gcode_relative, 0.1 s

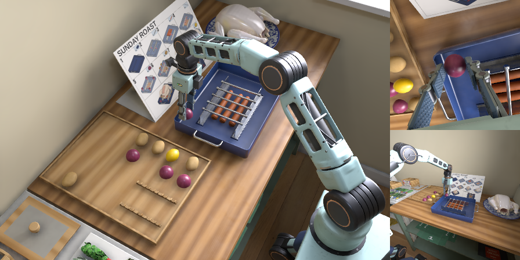R 624 -209 82, 0 7 -100, 0 -100 -7, 43. Base. Camera 130 609 1148, 31 -55 -78, -87 -49 0

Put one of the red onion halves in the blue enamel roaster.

G91 G1 X0.1 Y-1.3 Z-7.4 A0.0 B0.0 C0.0 S37.6
